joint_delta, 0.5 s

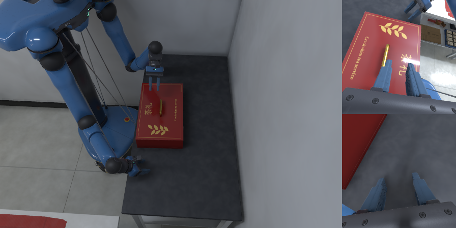R joints 27 27 76 40 -96 103, 620 -331 40, 35 54 -77, 83 -55 0, 53. L joints -7 15 131 41 -113 153, 479 33 225, 29 -64 -72, -89 -46 5, 30. Torso joints 617. Base. Camera 1003 -731 1313, -27 50 -82, 88 47 -1

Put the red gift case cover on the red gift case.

R500500501500500500500 L505481504504508488537 B500500500
